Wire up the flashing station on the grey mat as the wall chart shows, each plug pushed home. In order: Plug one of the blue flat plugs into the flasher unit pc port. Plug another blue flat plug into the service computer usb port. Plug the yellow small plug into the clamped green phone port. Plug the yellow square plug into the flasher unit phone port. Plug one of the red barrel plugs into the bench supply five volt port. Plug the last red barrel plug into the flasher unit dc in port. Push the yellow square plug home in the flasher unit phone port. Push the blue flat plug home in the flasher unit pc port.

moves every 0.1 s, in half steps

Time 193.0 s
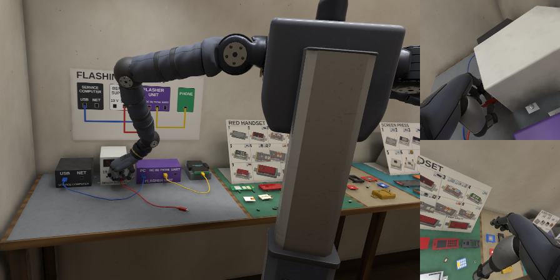C516 R626559550500600500519500598096t515488623i521606624m504606625r487607622l472604602e694520489 L421631525494599511595502532001t518466606i519444608m507455563r490457556l478459551e441520481

L498500504
hold
L500498502
L500500504
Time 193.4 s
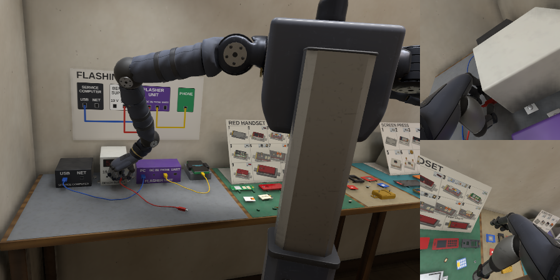C516 R626559550500600500519500598096t515488623i521606624m504606625r487607622l472604602e694520489 L421631526494599512595502532001t517465606i519444608m507455563r490457556l478459551e441520481

L498500504
L498500504
L498498506
hold
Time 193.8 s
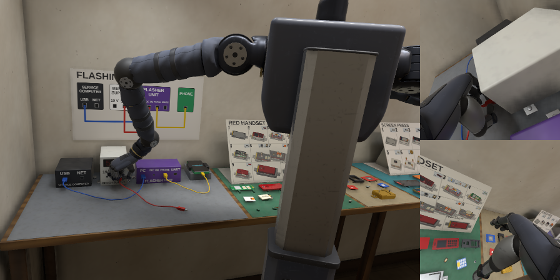C516 R626559549500600500519500598096t515488623i521606624m504606625r487607622l472604602e694520489 L420631526494599511595502532001t517465606i518444608m507455563r490457556l478459551e441520481

L500500500
hold
hold
hold
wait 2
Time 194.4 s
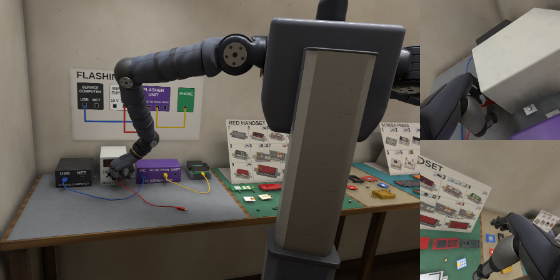C516 R626559550500600500519500598096t515488623i521606624m504606625r487607622l472604602e694520489 L420631526494599512595502532001t517465606i519444608m507455563r490457556l478459551e441520481

hold
L500500504
L500500508
L498500512
hold
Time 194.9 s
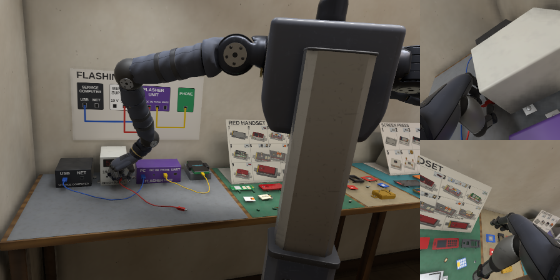C516 R626559549500600500519500598096t515488623i521606624m504606625r487607622l472604602e694520489 L420631527494599511595502532001t517465606i518444608m507455563r490457556l478459551e441521482

L500498510
L500498512
hold
L500498512
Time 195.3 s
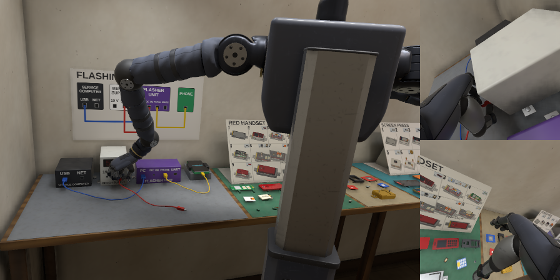C516 R626559549500600500519500598096t515488623i521606624m504606625r487607622l472604602e694520489 L420631527494599511595502532001t515465606i518444608m507455563r490457556l478459551e441521482

L500498514
hold
L500498512
L498498514
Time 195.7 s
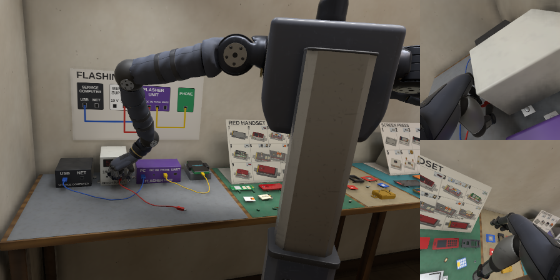C516 R626559549500600500519500598096t515488623i521606624m504606625r487607622l472604602e694520489 L420631527494599511595502532001t515465606i518444608m507455563r490457556l478459551e441521482

hold
Lt505484491i504518487
L500498512
L500498512
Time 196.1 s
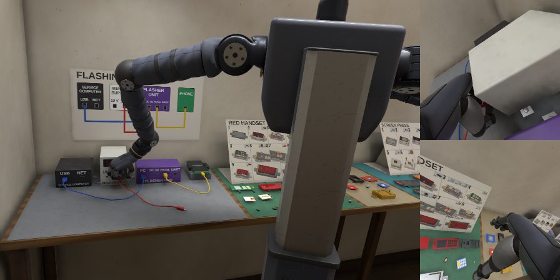C516 R626559549500600500519500598096t515488623i521606624m504606625r487607622l472604602e694520489 L420631528494599511595502532001t514465606i519444608m507455563r490457556l478459551e441522482

L500498514
hold
hold
hold
